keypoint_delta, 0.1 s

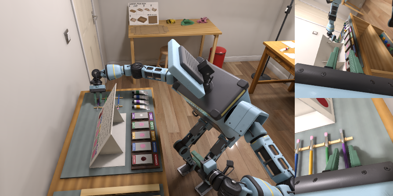R -378 936 1126, 6 71 -71, -100 1 -7, 26. L 209 780 538, -42 21 88, 22 97 -12, 28. Base. Camera 972, -1 63 78, 100 1 0

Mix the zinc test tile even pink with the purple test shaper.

R501509494499500499499500499 L500500500
